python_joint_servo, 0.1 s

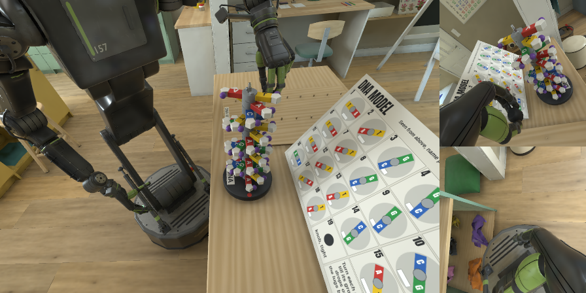R joints -34 18 -16 75 69 -20 39, 120 -144 545, 10 87 -48, 43 -47 -77, 96, tips 15 -12 123, 21 106 124, 4 106 125, -13 107 122, -28 104 102. L joints 80 70 -80 126 67 -61 35, 435 224 1020, 1 1 -100, -90 43 -1, 19, tips 15 -31 124, 24 -65 125, 5 -65 125, -10 -41 56, -22 -41 51. Torso joints 461. Base. Camera 713 -194 1307, -54 45 -71, 69 71 -8
right.servo_j([-0.596, 0.309, -0.280, 1.310, 1.203, -0.347, 0.680])
right.gripper.move(0.096)
right.move_thumb(0.015, -0.012, 0.123)
right.move_index(0.021, 0.106, 0.124)
right.move_middle(0.004, 0.106, 0.125)
right.move_ring(-0.013, 0.107, 0.122)
right.move_little(-0.028, 0.104, 0.102)
left.servo_j([1.400, 1.224, -1.393, 2.207, 1.164, -1.073, 0.620])
left.gripper.move(0.019)
left.move_thumb(0.015, -0.031, 0.124)
left.move_index(0.024, -0.065, 0.125)
left.move_middle(0.005, -0.065, 0.125)
left.move_ring(-0.010, -0.041, 0.056)
left.move_little(-0.022, -0.041, 0.051)
torso.move(0.461)
base.move(0.000, 0.000, 0.000)

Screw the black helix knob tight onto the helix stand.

left.servo_j([1.504, 1.162, -1.316, 2.174, 1.291, -1.206, 0.609])
left.gripper.move(0.005)
left.move_thumb(0.016, -0.047, 0.119)
left.move_index(0.023, -0.057, 0.123)
left.move_middle(0.005, -0.056, 0.121)
left.move_ring(-0.010, -0.043, 0.056)
left.move_little(-0.021, -0.041, 0.051)
